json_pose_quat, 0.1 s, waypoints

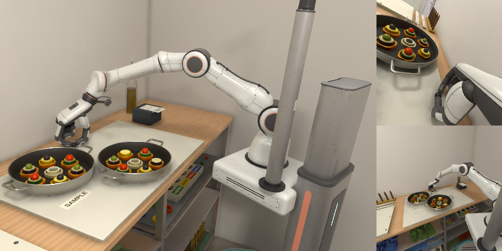R 666 513 15, 0 0 -100, 20 98 0, 4, tips 25 47 155, 26 82 157, 9 62 95, -14 57 85, -30 57 77. Base. Camera -501 1053 599, 65 -68 -35, -70 -71 8
{"arm": {"position": [0.666, 0.513, 0.015], "rotation": [0.002, 0.103, 0.995, 0.000], "gripper": 0.004, "thumb": [0.025, 0.047, 0.155], "index": [0.026, 0.082, 0.157], "middle": [0.009, 0.062, 0.095], "ring": [-0.014, 0.057, 0.085], "little": [-0.030, 0.057, 0.077]}, "base": [0.000, 0.000, 0.000]}

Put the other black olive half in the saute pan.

{"arm": {"position": [0.642, 0.501, 0.056], "gripper": 0.000, "thumb": [0.025, 0.049, 0.154], "index": [0.026, 0.078, 0.155], "middle": [0.009, 0.062, 0.092], "ring": [-0.014, 0.058, 0.082], "little": [-0.030, 0.058, 0.076]}}
